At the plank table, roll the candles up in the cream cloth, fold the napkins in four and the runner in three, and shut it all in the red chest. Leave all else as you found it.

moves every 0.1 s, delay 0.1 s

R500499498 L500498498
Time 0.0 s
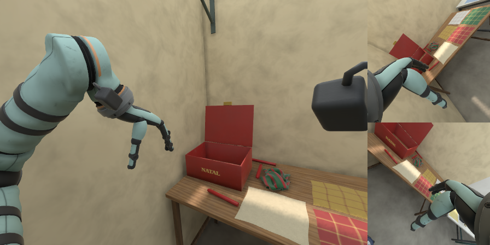C512 R548533277500600500565500576080t513490603i518589604m503590605e589499210 L482529324500600500435500424081t513510603i518411604m503410605e407529310 E541506

R500502499 L501501499
R501509500e503510503 L501509500e502510504
R502517500e504519505 L501517500e504521507
R502523500499500501500e506524506 L502523500499500501500e506527509
R502524500e506524507 L502524500e506528510
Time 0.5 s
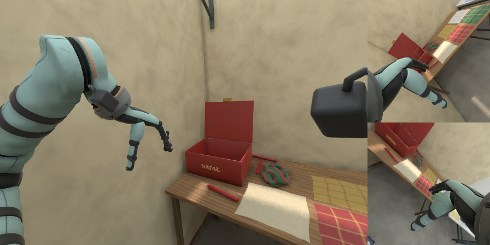C513 R546534275499600499565501576080t513490603i518589604m503590605e589499209 L480530322500600499435499424081t513510603i518411604m503410605e405530310 E541506

R502523500e506523507 L501521499e505527510
R502521501499500501500e506523508 L500517497e506525508
R505524504e508526510 L501519499e507524509
R508529507498500502500e510529512 L505524504499500501500e508525509
R508528507497500502500e509529512 L507525507498500502500e509523509
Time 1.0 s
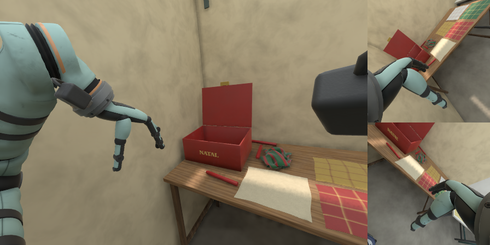C515 R543535271497600497565505576080t513490603i518589604m503590605e588500208 L475529316499600498435498424081t513510603i518411604m503410605e403530308 E541506

R506519505498500502500e506524509 L506518506498500502500e510519508
R502507501e502512504
Re500502501
L498497495
hold
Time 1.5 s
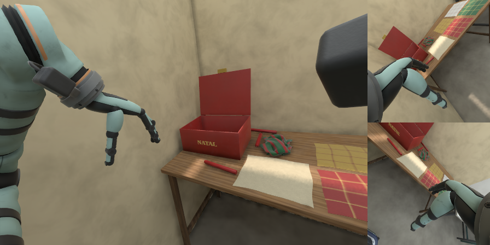C517 R541533269495600495564507576080t513490603i518589604m503590605e586498207 L473527314497600497436496424081t513510603i518411604m503410605e402528306 E541506

hold
R502500501 E497502
E479512
E449529
E417547
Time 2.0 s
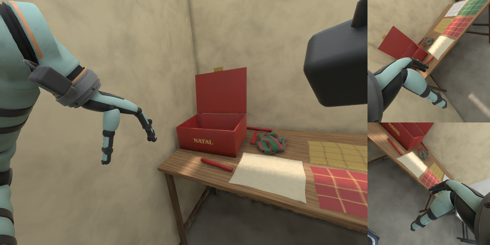C520 R538532273496600494558507581080t513490603i518589604m503590605e588497214 L466526312497600496442495418081t513510603i518411604m503410605e396527298 E536508

E397559
E395560
E413550
E445531
hold
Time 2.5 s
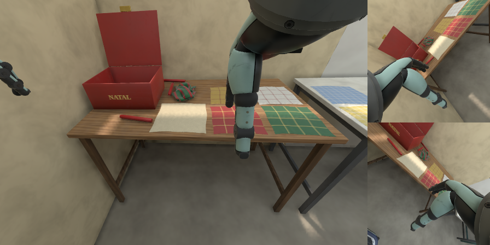C539 R512524287499600493513507599080t513490603i518589604m503590605e583490258 L430518289499600496487496401081t513510603i518411604m503410605e375520244 E508525

hold
hold
hold
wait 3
L500499500500499500500
L499501504500497499500
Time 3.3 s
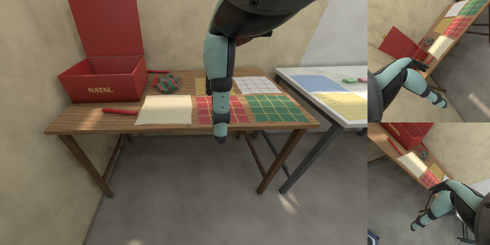C540 R510524288499600493510507599080t513490603i518589604m503590605e582489261 L428518287500600496490496401081t513510603i518411604m503410605e374519240 E506526

L496505509500494499500
L493508515501492499500
L491512521501489498500
L489515525502487498500
L487518528502486499500
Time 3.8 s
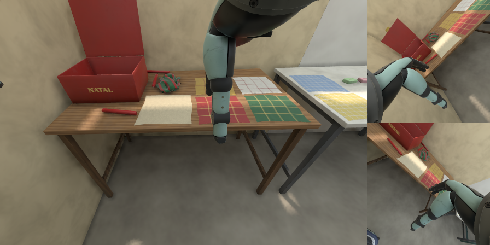C540 R510524288499600493510507599080t513490603i518589604m503590605e582489261 L424523296503600496506496400081t513510603i518411604m503410605e373522241 E506526

L485522530503485499500
L483525531504484500500e496509506
L482528532504485500500e497510508
L483530533505486501500e497510509
L484531531505488503500e498509509
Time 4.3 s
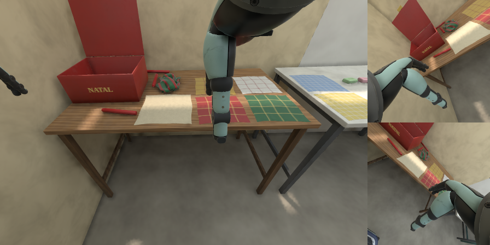C540 R510524288499600493510507599080t513490603i518589604m503590605e582489261 L415538314505600502533500406081t513510603i518411604m503410605e372526244 E506526

L486532528506490503500e499510509
L489531525506492504500e499510510
L491529522505495504500e500508510
L494526519505497504500e500507509
L496523516505498505500e501506510
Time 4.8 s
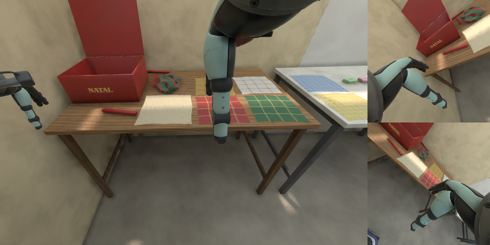C540 R510524288499600493510507599080t513490603i518589604m503590605e582489261 L408555329498599511547511412081t513510603i518411604m503410605e372530248 E506526

L498519513505499504500e501505509
L499516509504499503500e501504507
L500512506502500503500e501504507
L501507504502501502500
L500502501
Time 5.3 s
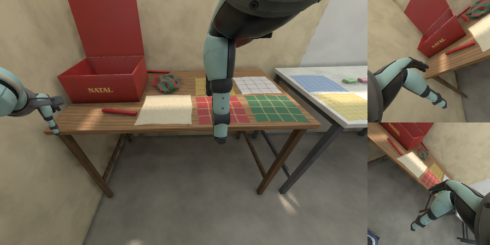C540 R510524288499600493510507599080t513490603i518589604m503590605e582489261 L406565336491598517547519414081t513510603i518411604m503410605e372531251 E506526

L500500499
hold
hold
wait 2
L501497498
L502496497
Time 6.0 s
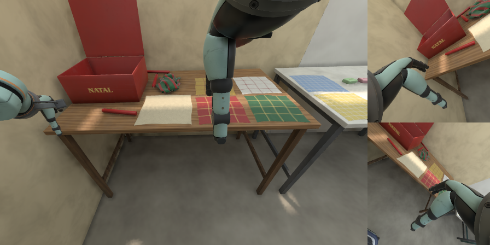C540 R510524288499600493510507599080t513490603i518589604m503590605e582489261 L406566336491598518547520414081t513510603i518411604m503410605e372531251 E506526

hold
hold
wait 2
R499501498499500502500
R495504497496500506500
R491506496493499510500e505509508
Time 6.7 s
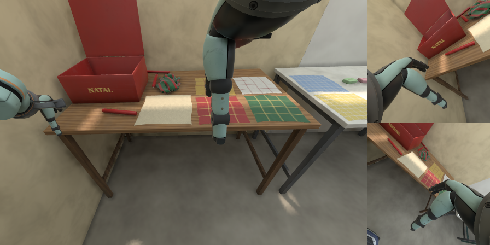C540 R509525288497600491510509599080t513490603i518589604m503590605e583491263 L406566336491598518547520414081t513510603i518411604m503410605e372531251 E506526

R487508494490500515500e507511508
R483509491487501519500e509515511
R480508488483502524500e511519513
R477503485477505528500e513523514
R474497483471508532500e514527515
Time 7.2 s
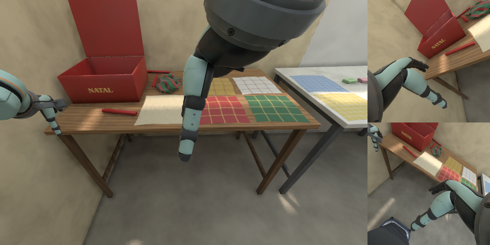C540 R498529283462587468504536593080t513490603i518589604m503590605e588499268 L406566336491598518547520414081t513510603i518411604m503410605e372531251 E506526

R474488483466511536500e517531514
R477476485459514538500e519534513
R483464491451517539500e520536511
R492454502444520540500e521538508
R503449517438521539500e522542507
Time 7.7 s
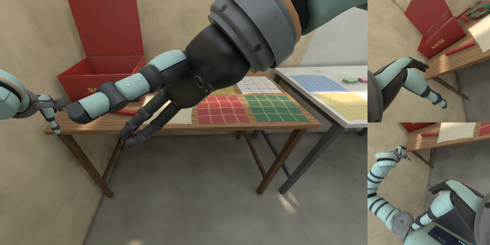C540 R484514275414505449479587544080t513490603i518589604m503590605e597516274 L406566336491598518547520414081t513510603i518411604m503410605e372531250 E506526

R516450535432521539500e521544504
R530457553427521538500
R543471567424519538500
R554491574424518539500
R562514576425518539500
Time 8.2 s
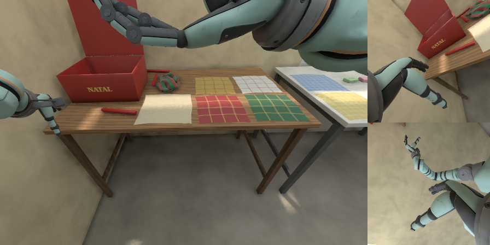C540 R499490305440432543421543457080t513490603i518589604m503590605e609537272 L406565335491598518547520414081t513510603i518411604m503410605e372530250 E506526

R566535572427517539500
R567554561431518539500
R566568547435520538500
R562576531440521535500 L500498499
R556578516446521532500
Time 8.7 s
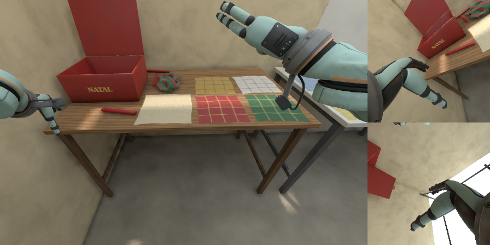C540 R536520341492518598421439505080t513490603i518589604m503590605e618556263 L406565335491598518547520414081t513510603i518411604m503410605e372530250 E506526

R550575502452522528500
R543569491457522523500e509515482
R536561485463521518500e506515485
R530551481469519514500e505511487
R524541480474516510500e505508489
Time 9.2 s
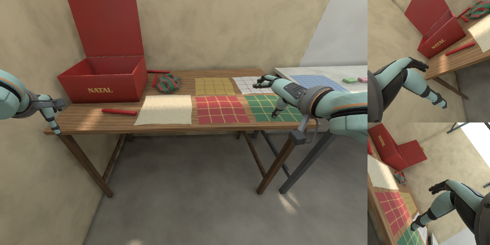C540 R561562338499583556469447579080t513490603i518589604m503590605e624565252 L406566336491598518547520414081t513510603i518411604m503410605e372531251 E506526

R519531482480513507500e503506492
R514522485486510505500e502505494
R508513489491506503500e501503497
R504505494495503501500e499501501
hold
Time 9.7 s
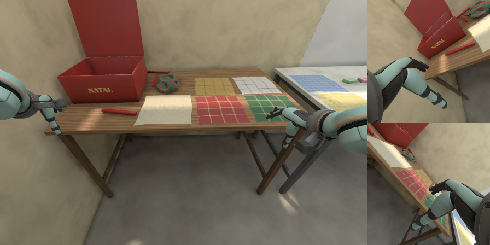C540 R569576330497595530490470595080t513490603i518589604m503590605e625567248 L406566336491598518547520414081t513510603i518411604m503410605e372531251 E506526

hold
hold
hold
R500497499
R500497498
hold
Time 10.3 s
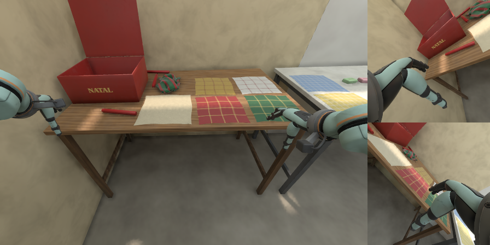C540 R569576330497596529490471595080t513490603i518589604m503590605e625566249 L406566336491598518547520414081t513510603i518411604m503410605e372531251 E506526

hold
R501498499
hold
B502501498
B507504491
B515508480
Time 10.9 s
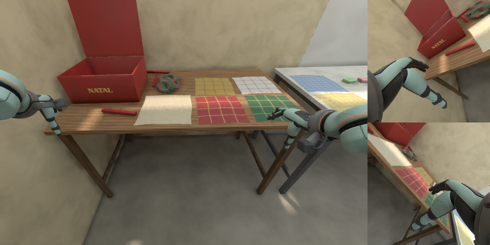C540 R569575330497595530490470595080t513490603i518589604m503590605e625566249 L406565336491598518547520414081t513510603i518411604m503410605e372531253 E506526

B523511470
B531515461
B538518453
B544521445
B550523438
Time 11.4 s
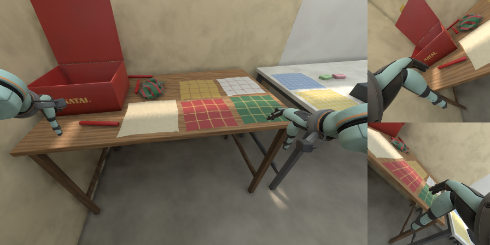C540 R569576330497596529490471595080t513490603i518589604m503590605e626566249 L406566337491598518547520414081t513510603i518411604m503410605e372531257 E506526

B555525432
B558526428
B560527424
B562527423
B562527423
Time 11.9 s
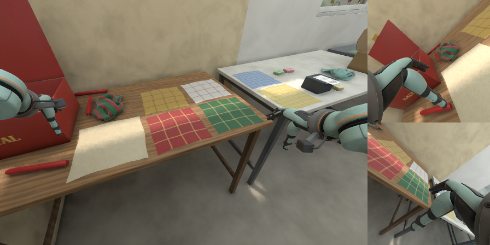C540 R569576330497596529490471595080t513490603i518589604m503590605e626566248 L406566336491598517547520414081t513510603i518411604m503410605e373531258 E506526

B561527424
B558526427
B555525431
B552523436
B546521442
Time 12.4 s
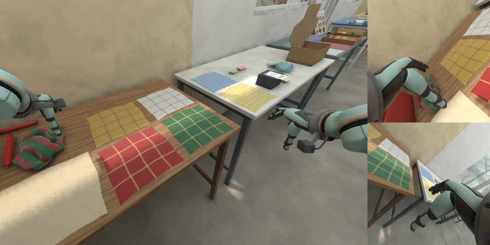C540 R569576329497596529490471595080t513490603i518589604m503590605e626566248 L406566336491598517547520414081t513510603i518411604m503410605e373531256 E506526

B539519450
B533516459
B526512468
B518509477
B510505487
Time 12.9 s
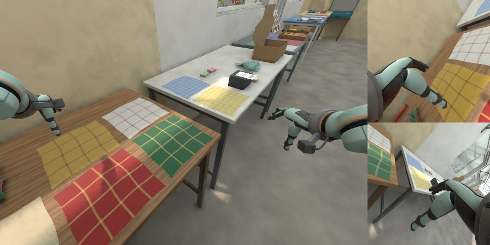C540 R569576329497596529490471595080t513490603i518589604m503590605e626566247 L406566335491598517547520414081t513510603i518411604m503410605e372530251 E506526

hold
hold
hold
hold
hold
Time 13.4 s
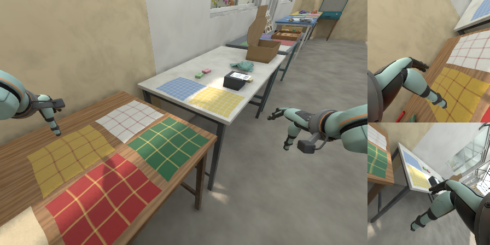C540 R569575330497595530490470595080t513490603i518589604m503590605e625566249 L406565336491598518547520414081t513510603i518411604m503410605e372531251 E506526

hold
hold
hold
E506500
E526500
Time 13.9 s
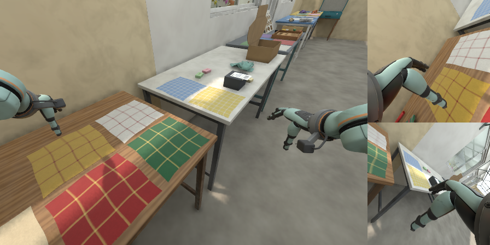C540 R569576329497596529491470595080t513490603i518589604m503590605e625566248 L406565336491598518547520414081t513510603i518411604m503410605e372531251 E506526

E556500
E590500
E618500
E636500
E641500
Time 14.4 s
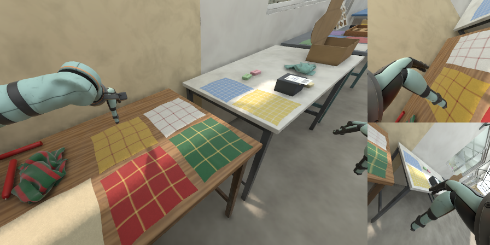C538 R604576294509596528529471591080t513490603i518589604m503590605e624567197 L457566364498598520509520402081t513510603i518411604m503410605e392532299 E529526

E634500
E614500
E584500
E548500
hold
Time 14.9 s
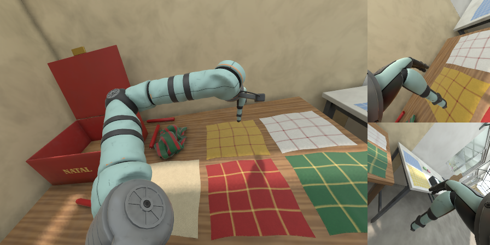C531 R623579219524596517577471556080t513490603i518589604m503590605e582570129 L547569363511598517449520416081t513510603i518411604m503410605e456534350 E566526

hold
hold
hold
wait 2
B501501500
B505510500
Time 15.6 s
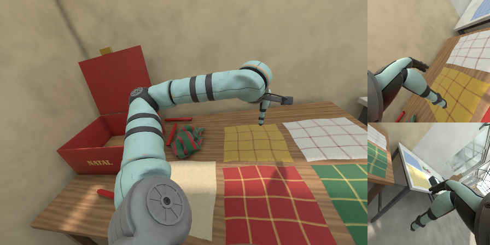C530 R623579213525596516580471552080t513490603i518589604m503590605e577570126 L554569361511598516445520419081t513510603i518411604m503410605e462535352 E569526

B512522500
B516530499
B515530499
B510520500
hold
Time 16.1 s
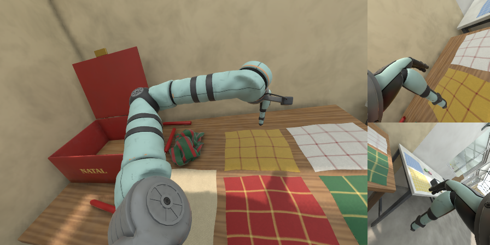C531 R623579213524596515580471553080t513490603i518589604m503590605e577570124 L553570360511598515445519419081t513510603i518411604m503410605e461534350 E569526

hold
hold
hold
hold
hold
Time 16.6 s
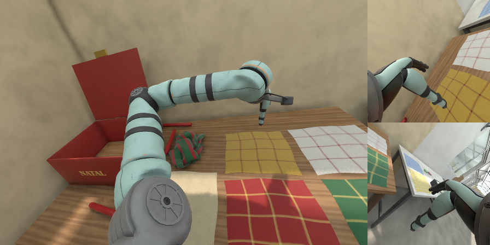C530 R623580214525596516580470552080t513490603i518589604m503590605e577570127 L554569361511598517445520419081t513510603i518411604m503410605e462535353 E569526

hold
hold
hold
hold
L490500508500498500500t500495501i500505501m500505500
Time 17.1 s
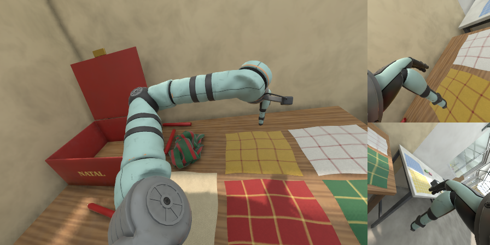C530 R623579213525596516580470552080t513490603i518589604m503590605e577570126 L554569361511598516445520419081t513510603i518411604m503410605e462535352 E569526

L479501517500496501500t500490501i500510501m500511500
L470500523500495501500t500489501i500512501m500512500
L465500527500495501500t500487500i500512500m500512500
L464501528499495501500t500494500i500503500m500503500
L465501528499494501500t500492500i500505500m500503500
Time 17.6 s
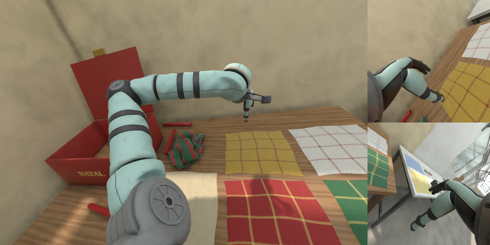C530 R623579213525596516580470552080t513490603i518589604m503590605e577570126 L540571372509598517451519415059t513497605i518425606m503424605e448521342 E569526

L465502528500494502500t500498500i500501500m500502500
L464502529500494502500t500496500i500504500m500505500
L464501529500494501500t500498500i500503500m500505500e489493489
L464501528500494501500t500488500i500507500
L464502528500494502500t500499500i500501500
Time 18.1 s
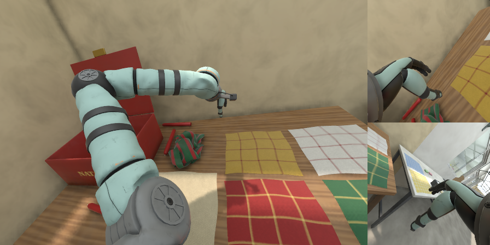C530 R623579213525596516580471552080t513490603i518589604m503590605e577570126 L520572389505599516461517410050t513492605i518429606m504429605e440513334 E569526

L465502528500493502500
L466503528500493501500i500498500
L466505529500494502500
L467508529500496502500
L467511529500497501500
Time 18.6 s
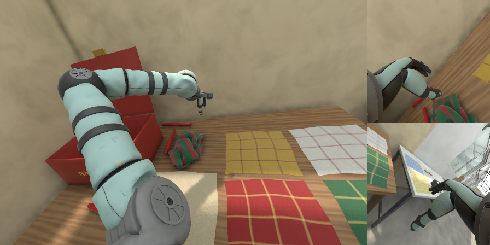C530 R623579213525596516580471552080t513490603i518589604m503590605e577570126 L501576405500599516471515405048t513491605i518430606m504430605e439512332 E569526

L469514529501498501500
L471516530501499502500
L472517529
L472518529501499501500
L472519529
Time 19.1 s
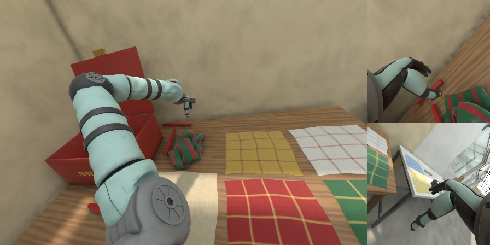C530 R623579213525596516580471552080t513490603i518589604m503590605e577570126 L485585422497599516473514405048t513491605i518430606m504430605e441518337 E569526

L473518529501499501500
L473518529501499502500
L473518528
L479514523501499501500
L486508515
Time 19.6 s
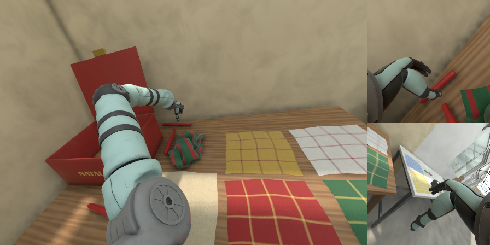C530 R623579213525596516580471552080t513490603i518589604m503590605e577570126 L470596438495599516474514404048t513491605i518430606m504430605e446528345 E569526

L493503507
hold
hold
hold
hold
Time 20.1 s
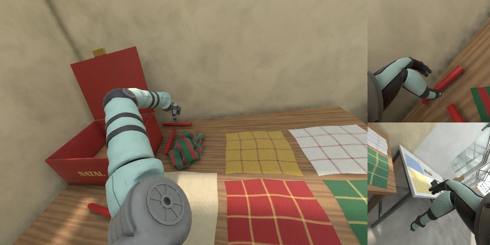C530 R623579213525596516580471552080t513490603i518589604m503590605e577570126 L467598442494598517475515404048t513491605i518430606m504430605e447530346 E569526

hold
L499498499
hold
Le505498501
hold
Le506498501
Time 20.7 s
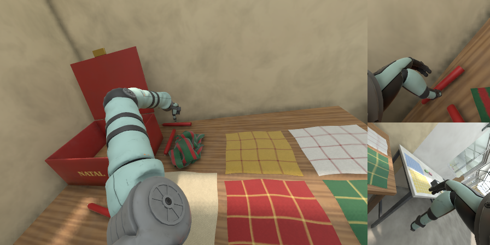C530 R623579213525596516580471552080t513490603i518589604m503590605e577570126 L467598442494598517475515404048t513491605i518430606m504430605e448529346 E569526

hold
L499498499e505499501
Le506498501
hold
Le506499501
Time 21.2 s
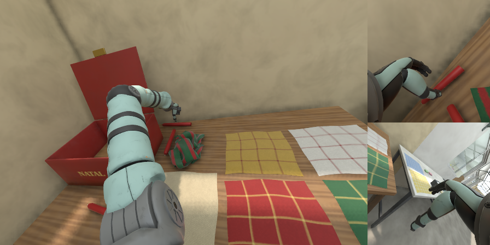C530 R623580213525596516580471552080t513490603i518589604m503590605e577570126 L468599442494598517475515404048t513491605i518430606m504430605e451528347 E569526

hold
Le507499501
L499498499
L497503502500501500500
L495507506499502499500
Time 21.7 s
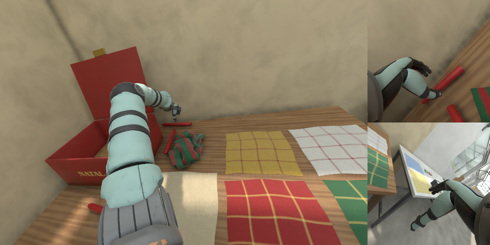C530 R623579213525596516580471552080t513490603i518589604m503590605e577570126 L467599442494598517475515404048t513491605i518430606m504430605e453529347 E569526

L494512510499502498500
L494515512498501498500
L494517511498501498500
L495518508e496538507
L497514504
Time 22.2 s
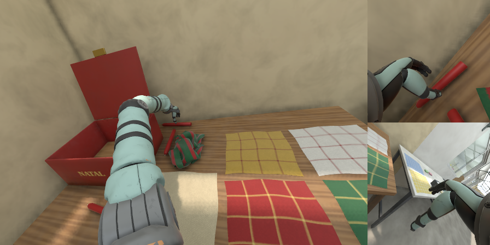C530 R623579213525596516580471552080t513490603i518589604m503590605e577570125 L466608448498599513472512405048t513491605i518430606m504430605e451547351 E569526

L497509500
L499503499
hold
hold
L500498498
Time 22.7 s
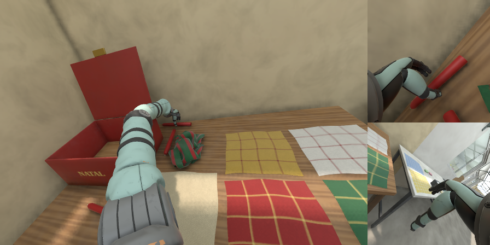C530 R623579213525596516580471552080t513490603i518589604m503590605e577570126 L465612449498599513472512405048t513491605i518430606m504430605e450551352 E569526

hold
hold
L499499498
L499500498
L499501498
L499501499
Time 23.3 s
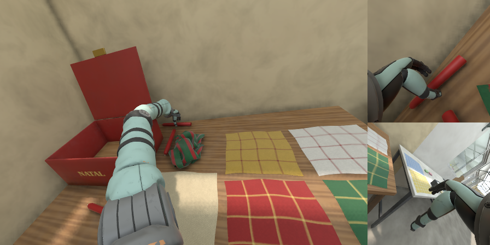C530 R623579213525596516580471552080t513490603i518589604m503590605e577570126 L465613449498599513472512405048t513491605i518430606m504430605e450551352 E569526

L500500499
L500500498e498506500
L499501498
L498501498
L499500498
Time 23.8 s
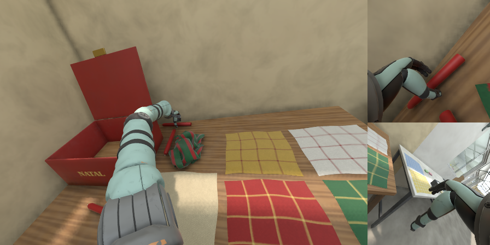C530 R623579213525596516580471552080t513490603i518589604m503590605e577570126 L465615449498599513472512405048t513491605i518430606m504430605e450553352 E569526

L500501498
L500501499
L499500499
L499499498
hold
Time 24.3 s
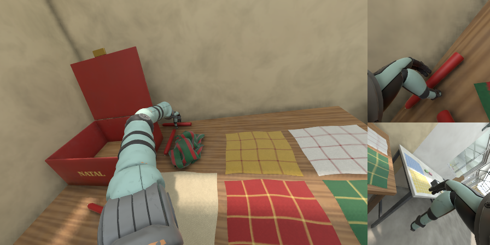C530 R623579213525596516580471552080t513490603i518589604m503590605e577570126 L465616449498599513472512405048t513491605i518430606m504430605e450554352 E569526

hold
L500498499t500497500i500502500m500503500
L500499500t500495500i500504500m500505500
Lt500495500i500504500m500505500
Lt500495500i500505500m500505500
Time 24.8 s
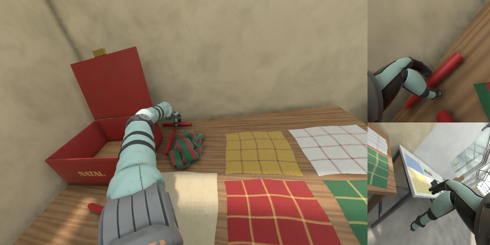C530 R623579213525596516580471552080t513490603i518589604m503590605e577570126 L465616450498599513472512405043t513489605i518433606m504433605e450555352 E569526

Lt500496500i500505500m500505500
Lt500496500i500506500m500505500
Lt500496500i500506500m500505500
Lt500496500i500506500m500505500
Lt500495500i500506500m500505500
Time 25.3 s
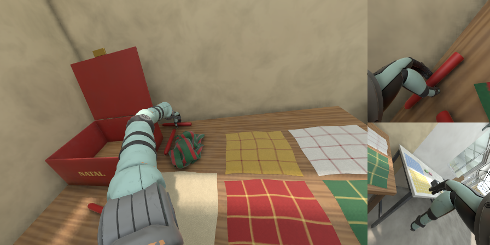C530 R623579213525596516580471552080t513490603i518589604m503590605e577570126 L465616450498599513472512405030t513483605i518440606m504440605e450555352 E569526

Lt500495500i500506500m500505500
Lt500495500i500506500m500505500
Lt500495500i500506500m500505500
Lt500496499i500503499m500501499
Lt501489497i500507497m500503498
